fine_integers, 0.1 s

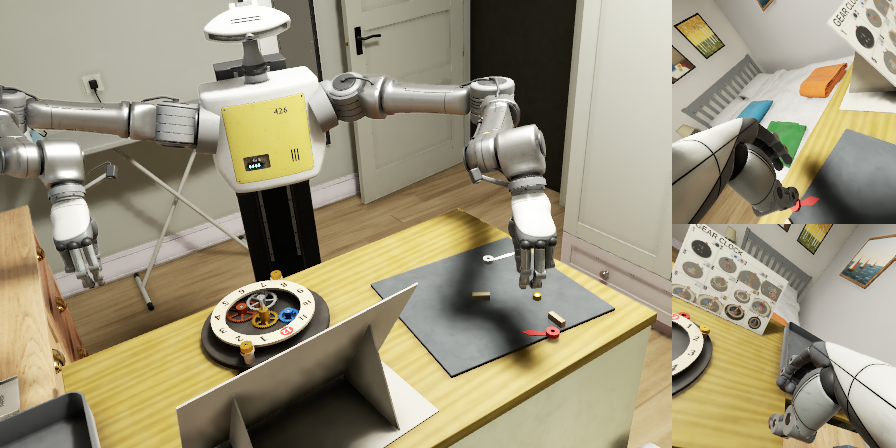R 522 -417 209, 0 1 -100, 100 1 0, 38, tips 14 23 134, 26 78 135, 7 78 136, -11 43 71. L 778 362 150, -1 0 -100, -97 24 1, 32, tips 15 -27 134, 26 -74 135, 7 -75 136, -11 -43 72. Base. Camera 1544 -124 762, -86 17 -48, 25 96 -11
52209,-41707,20895,-22149,-22261,-91,3828,1410,2333,13406,2577,7776,13531,677,7784,13566,-1087,4327,7124,77813,36176,14972,19327,-24638,-63,3153,1465,-2682,13417,2561,-7439,13534,696,-7472,13571,-1091,-4316,7155,0,0,0

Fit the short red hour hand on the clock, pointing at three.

52228,-41702,20899,-22181,-22239,-99,3840,1425,2331,13410,2578,7813,13527,675,7856,13562,-1084,4331,7046,79531,40186,12510,20152,-24052,0,3168,1510,-2622,13456,2561,-7493,13580,695,-7489,13577,-1092,-4310,7157,-6,-5,-2
